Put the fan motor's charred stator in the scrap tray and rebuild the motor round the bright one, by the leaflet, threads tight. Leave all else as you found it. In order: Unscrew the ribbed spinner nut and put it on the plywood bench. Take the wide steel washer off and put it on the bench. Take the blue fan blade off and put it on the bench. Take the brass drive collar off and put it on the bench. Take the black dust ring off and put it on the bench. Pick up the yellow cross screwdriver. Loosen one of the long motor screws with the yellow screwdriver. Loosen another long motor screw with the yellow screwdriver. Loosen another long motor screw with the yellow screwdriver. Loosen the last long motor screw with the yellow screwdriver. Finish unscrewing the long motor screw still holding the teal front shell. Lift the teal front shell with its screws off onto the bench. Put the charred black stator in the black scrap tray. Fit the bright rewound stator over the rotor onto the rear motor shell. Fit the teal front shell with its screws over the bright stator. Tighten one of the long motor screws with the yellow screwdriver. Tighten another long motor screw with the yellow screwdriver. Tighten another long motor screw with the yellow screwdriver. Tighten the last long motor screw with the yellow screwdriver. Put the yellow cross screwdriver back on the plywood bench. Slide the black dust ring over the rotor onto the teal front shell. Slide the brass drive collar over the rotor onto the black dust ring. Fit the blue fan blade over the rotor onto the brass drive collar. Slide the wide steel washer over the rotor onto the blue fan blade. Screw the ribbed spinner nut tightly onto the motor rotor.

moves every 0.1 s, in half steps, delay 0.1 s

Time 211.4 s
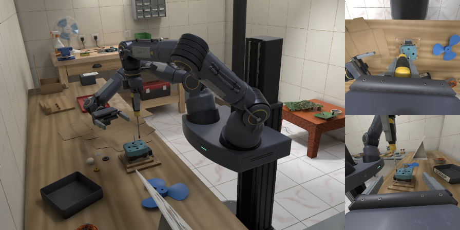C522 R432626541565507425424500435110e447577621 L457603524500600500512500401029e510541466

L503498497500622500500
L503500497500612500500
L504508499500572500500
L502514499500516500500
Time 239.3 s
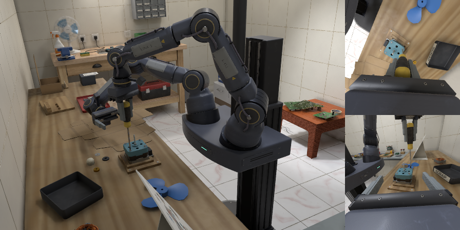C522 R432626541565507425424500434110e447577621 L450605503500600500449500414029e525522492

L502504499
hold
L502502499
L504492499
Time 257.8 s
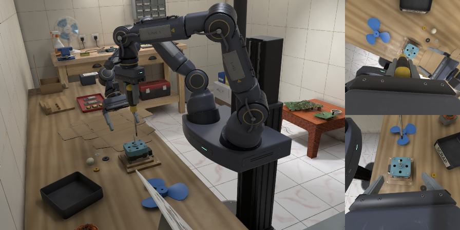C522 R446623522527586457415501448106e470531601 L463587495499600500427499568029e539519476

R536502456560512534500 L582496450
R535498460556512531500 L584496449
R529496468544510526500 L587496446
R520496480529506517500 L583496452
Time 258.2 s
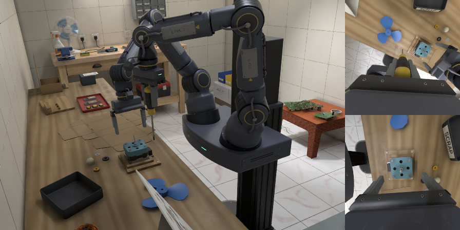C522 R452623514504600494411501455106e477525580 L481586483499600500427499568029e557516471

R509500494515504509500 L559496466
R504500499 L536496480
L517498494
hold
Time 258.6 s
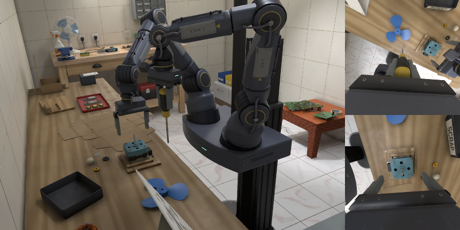C522 R453623513500600500410500457106e478525576 L489586478500600500427500568029e566516470

L501498502
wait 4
R501500502
L501498504
R501500504
L501498502
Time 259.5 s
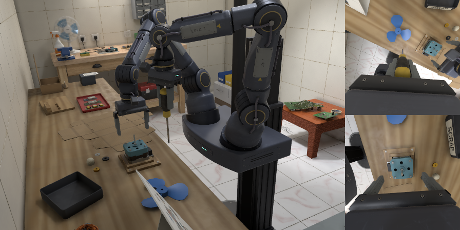C522 R453623513500600500410500457106e478525577 L489586478500600500427500568029e567516470

hold
hold
R502514501
R502532501
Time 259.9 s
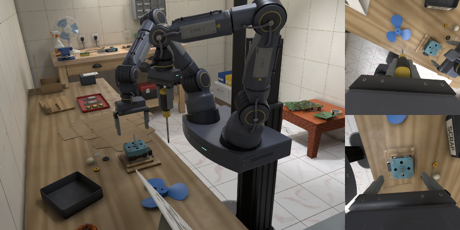C522 R453625513500600500410500457106e477525576 L489586478500600500427500568029e566516470

R503554503
R503566503
R503564503
R501554502500498500500
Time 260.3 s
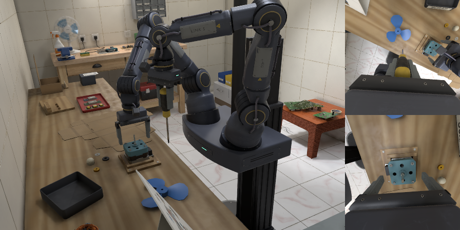C522 R454637514500600500410500457106e473529571 L489586478500600500427500568029e566516470

R502540501
R502528501
R502514501
hold
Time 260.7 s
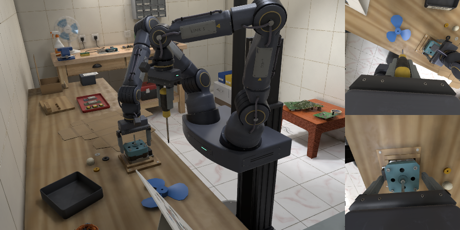C522 R454644514500600500410500456106e471531568 L489586478500600500427500568029e566516470

hold
R500498500500500500460
R500500500500500500460
R502500501500500500460e493504504
hold
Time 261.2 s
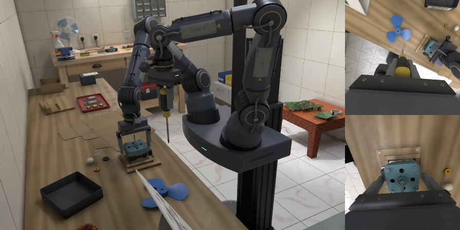C522 R454644514500600500410500456101e471532568 L489586478500600500427500568029e566516470

R502498501500500500460
R501498502500500500460
R502498501500500500490
R502498501500500500490
R502498501500500500490
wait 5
R501496502
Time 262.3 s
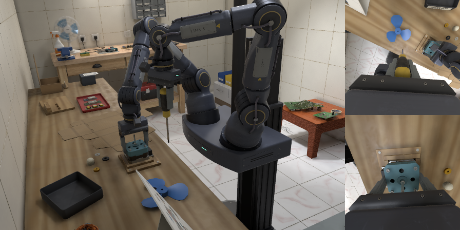C522 R454644514500600500410500456084e470532568 L489586478500600500427500568029e566516470

R501492502
R501488502
R502490501
R502492499
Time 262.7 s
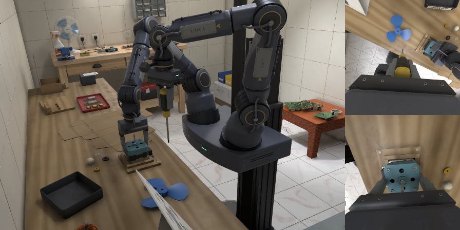C522 R454644514500600501410500456084e471532569 L489586478500600500427500568029e566516470

hold
hold
R501496502
hold
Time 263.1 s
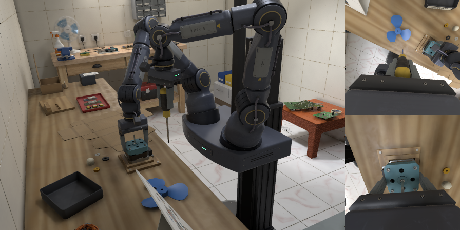C522 R454643514500600501410501456084e471531569 L489586478500600500427500568029e566516470

R502500501
R502504501
R502506501
R501506502
R501504502
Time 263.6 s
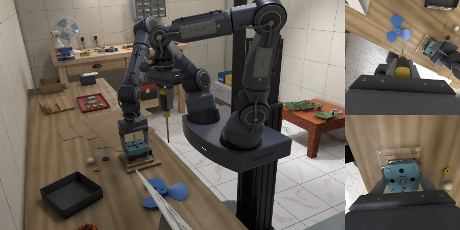C522 R454644514500600501410501456084e471532568 L489586478500600500427500568029e566516470

hold
hold
R502498501500500500522
hold
hold
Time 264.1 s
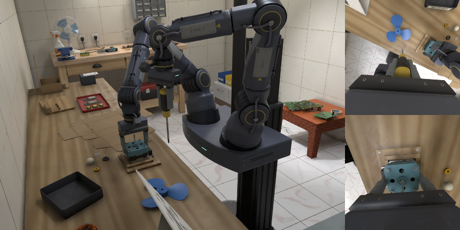C522 R454644514500600500410501456084e470532568 L489586478500600500427500568029e566516470

hold
hold
hold
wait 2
R500486500
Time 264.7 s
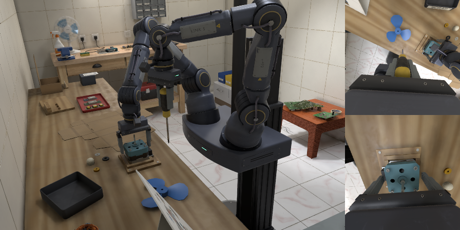C522 R454644514500600500410501456106e470532568 L489586478500600500427500568029e566516470

R500466500
R502438501
R501418504498500501500 L501498504500502500500
R498416507491498496500 L500500506500512500500
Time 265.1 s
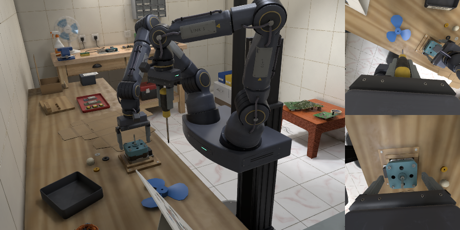C522 R454635514500600500410500456106e475527574 L489586478500600500427500568029e566516470

R489432513479496489504 L496502509500528500500
R480466526463494478500 L489506515500554500500
R472496536449490472500 L483508523500578500500
R467508542442488467500e455542607 L479512530500596500500
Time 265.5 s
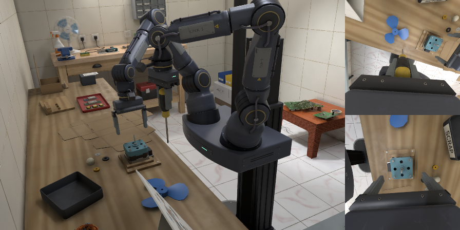C522 R451624516509598485412501453106e476526586 L488587480500600500444500583029e565516470

R467510542440488466500 L479512532500604500500
R466508544439488462500 L477514533501612502500
R466506546441488462500 L479512530501612502500
R467504548441490462500 L479512530500612500500
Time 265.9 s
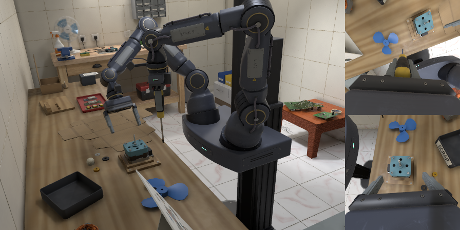C522 R443626526539573444417501445110e462542611 L482590487500600500526500597029e556517469

R465502550440490460500 L477512531500614500500
R467502550444488459500e445636551 L479514530501610502500
R467502550448488458500 L479514530501612502500
R475502539458490467500 L479512530501612502500
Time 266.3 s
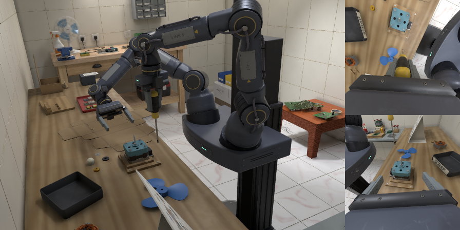C522 R435626537560529425422500438110e451570623 L477593494500600500590500544029e548518468

R486500524474492480500 L480512528501610502500
R497500511487496489500 L481514530501612502500
L479514530500612500500
L479512530500610500500
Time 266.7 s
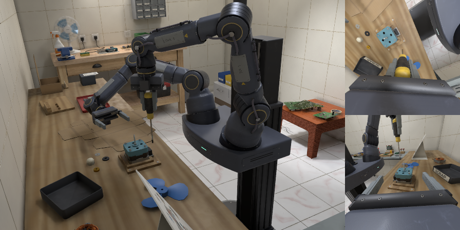C522 R432626542565507424424500435110e448579624 L472597501500600500593500464029e539522466

L481512530501610502500
R502498499 L480512528501610502500
L480514528501614502500
L483512523501614502500
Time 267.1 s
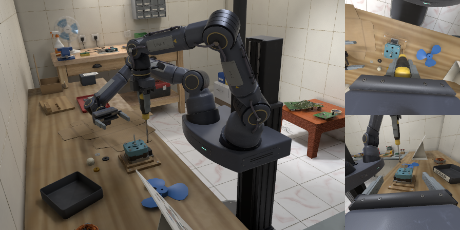C522 R432626542565507424424500435110e448579623 L467600507500600500537500407029e530526465

L489510515500608500500
L498506507500590500500
L501504502501562502500
L504500499501532502500
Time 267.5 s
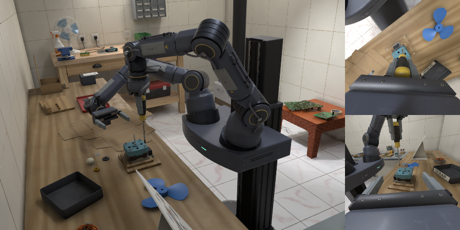C522 R432626542565507424424500435110e448579623 L464602510500600500466500406029e525531462

L504498499500510500500
hold
hold
hold
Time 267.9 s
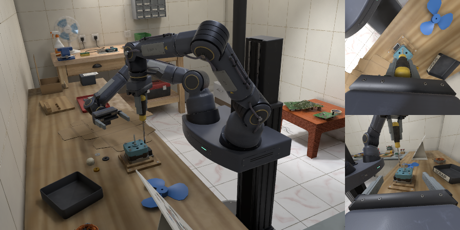C522 R432626542565507424424500435110e448579623 L464602510500600500457500410029e525531462

hold
L502500499500500500500
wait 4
L503498497
R503496497 L505498497
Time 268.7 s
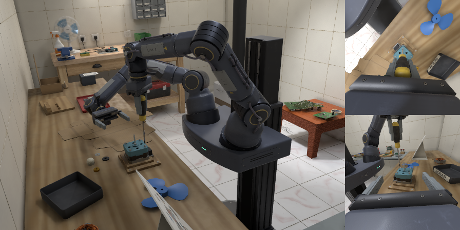C522 R432626542565507424424500435110e448579623 L464602510500600500457500410029e525531462

L505498497
R503498497
hold
hold
L501504498
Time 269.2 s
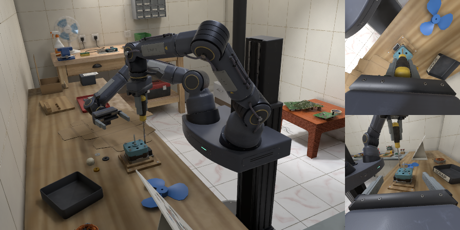C522 R432626542565507424424500435110e448579623 L465602510500600500457500410029e525531461

L501508496
L503512497
L504510499500492500500
L502506501500452500500
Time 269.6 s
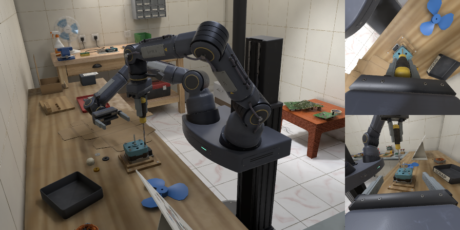C522 R432626542565507424424500435110e448579623 L464604510500600500459500409029e525531461

L502502501500408500500
L502502501500384500500
L502502501500378500500
L502502501500380500500
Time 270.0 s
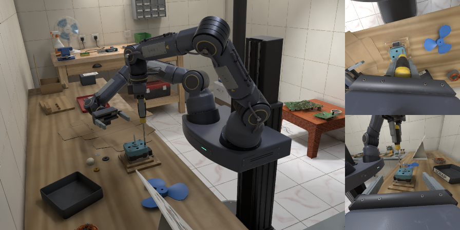C522 R432626542565507424424500435110e448579623 L464604510500600500534500406029e527527466

L502502499500380500500
L502502499500382500500
L500502500500378500500
L500502500500380500500
